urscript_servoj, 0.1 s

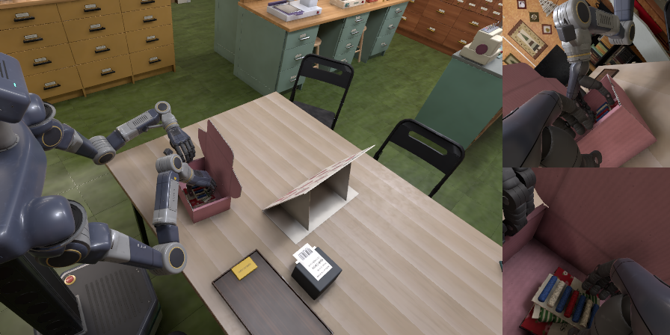R joints 7 47 -61 91 10 -92 57, 517 10 45, 0 0 -100, 100 -3 0, 55, tips 15 12 124, 21 82 126, 4 82 126, -12 82 122, -27 84 109. L joints 35 42 -27 64 91 -101 -88, 515 162 80, 10 -55 -83, 6 83 -55, 30, tips 15 -24 125, 21 -69 126, 4 -69 125, -12 -70 122, -27 -72 110. Torso joints 466. Base. Camera 197 -702 992, 43 55 -71, 85 -52 11
servoj([0.1246, 0.8140, -1.0720, 1.5796, 0.1792, -1.6087, 1.0018]) # right
rq_move(110) # right
set_thumb([0.015, 0.012, 0.124]) # right
set_index([0.021, 0.082, 0.126]) # right
set_middle([0.004, 0.082, 0.126]) # right
set_ring([-0.012, 0.082, 0.122]) # right
set_little([-0.027, 0.084, 0.109]) # right
servoj([0.6126, 0.7283, -0.4735, 1.1200, 1.5797, -1.7607, -1.5409]) # left
rq_move(175) # left
set_thumb([0.015, -0.024, 0.125]) # left
set_index([0.021, -0.069, 0.126]) # left
set_middle([0.004, -0.069, 0.125]) # left
set_ring([-0.012, -0.070, 0.122]) # left
set_little([-0.027, -0.072, 0.110]) # left
set_torso([0.466])
set_base([0.000, 0.000, 0.0000])

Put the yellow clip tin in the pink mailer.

servoj([0.1136, 0.8378, -1.0510, 1.5954, 0.1960, -1.6443, 0.9950]) # right
rq_move(109) # right
servoj([0.6118, 0.7261, -0.4769, 1.1172, 1.5717, -1.7584, -1.5444]) # left
rq_move(179) # left
set_index([0.021, -0.065, 0.125]) # left
set_middle([0.003, -0.070, 0.126]) # left
set_ring([-0.012, -0.069, 0.122]) # left
set_base([0.000, 0.000, 0.0001])
